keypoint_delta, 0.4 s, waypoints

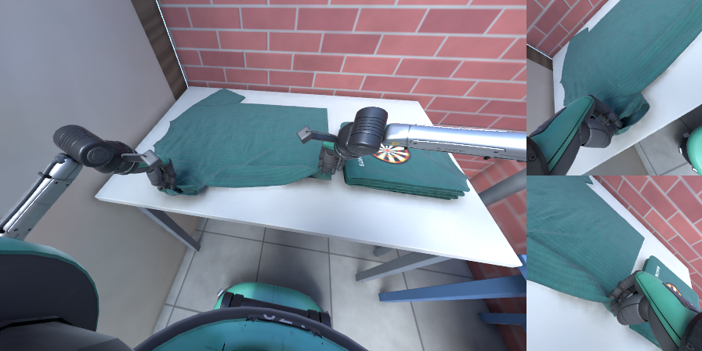R 167 408 319, -3 99 -14, 13 15 98, 0, tips 14 49 120, 21 58 126, 3 57 125, -13 51 122, -28 53 109. L -282 413 270, -4 97 -23, -17 -24 -96, 0, tips 13 -55 118, 23 -55 125, 4 -60 127, -12 -50 122, -28 -51 109. Base. Head 10 45. Camera 1271, -2 80 60, 100 2 0

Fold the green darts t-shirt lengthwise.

R497514479498497490499499490t507531480i498474488m502488494r500500500l500500500 L499502501500499498500499498t507476483i496524488m501518491r500500500l500500500 B500500500
